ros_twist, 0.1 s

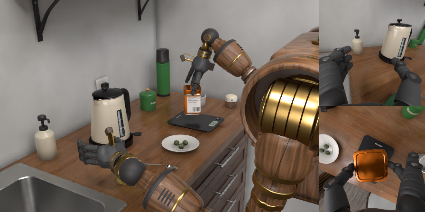R 625 -460 169, 27 15 -95, 50 -86 0, 75, tips 0 -50 145, 23 89 140, 0 43 147, -23 77 145. L 677 116 135, 90 -43 -5, -43 -90 -1, 98, tips 0 59 145, 23 -56 147, 0 -57 147, -23 -56 147. Camera -41 875 644, 50 -79 -35, -85 -52 -3

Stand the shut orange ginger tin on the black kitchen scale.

right_twist: {linear: {x: 0.007, y: 0.001, z: -0.029}, angular: {x: 0.00, y: 0.00, z: 0.00}}
right_gripper: {position: 0.060}
right_thumb: {thumb_x: 0.000, thumb_y: 0.000, thumb_z: 0.000}
right_index: {index_x: 0.000, index_y: 0.000, index_z: 0.000}
right_middle: {middle_x: 0.000, middle_y: 0.000, middle_z: 0.000}
right_ring: {ring_x: 0.000, ring_y: 0.000, ring_z: 0.000}
left_twist: {linear: {x: 0.000, y: 0.000, z: 0.000}, angular: {x: 0.00, y: 0.00, z: 0.00}}
left_gripper: {position: 0.098}
left_thumb: {thumb_x: 0.000, thumb_y: 0.000, thumb_z: 0.000}
left_index: {index_x: 0.000, index_y: 0.000, index_z: 0.000}
left_middle: {middle_x: 0.000, middle_y: 0.000, middle_z: 0.000}
left_ring: {ring_x: 0.000, ring_y: 0.000, ring_z: 0.000}
